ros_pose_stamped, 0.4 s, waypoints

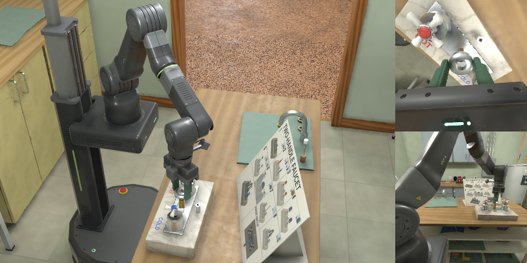R 421 -459 129, 0 -1 -100, 81 -59 0, 45. Base. Camera 710 -1483 1171, -18 77 -61, 98 22 0
pose: {position: {x: 0.4215, y: -0.4587, z: 0.1288}, orientation: {x: 0.891, y: 0.455, z: -0.004, w: 0.002}}
gripper: {position: 0.0449}
base: {forward: 0.0000, left: 0.0000, turn_left: 0.000}

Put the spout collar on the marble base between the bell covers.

pose: {position: {x: 0.4209, y: -0.4589, z: 0.1105}, orientation: {x: 0.891, y: 0.455, z: -0.003, w: 0.002}}
gripper: {position: 0.0349}
